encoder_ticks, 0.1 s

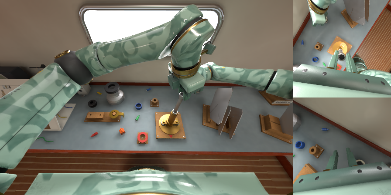R joints 90 46 -106 87 -101 40 -14, 601 -199 114, 41 41 -82, 70 -71 -1, 27. L joints 92 -3 -73 99 -138 113 -9, 372 -138 296, 10 -29 -95, -95 -33 0, 23. Torso joints 342. Base. Head 0 52. Camera 140 0 572, 62 0 -79, 0 -100 0
3073,2566,847,3036,897,2501,1889,27,3094,2013,1223,3169,475,3335,1943,23,342,0,0,2048,2047,2639

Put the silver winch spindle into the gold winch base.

3073,2566,846,3036,897,2501,1889,27,3060,2017,1195,3175,458,3307,1956,0,343,0,0,2048,2049,2639
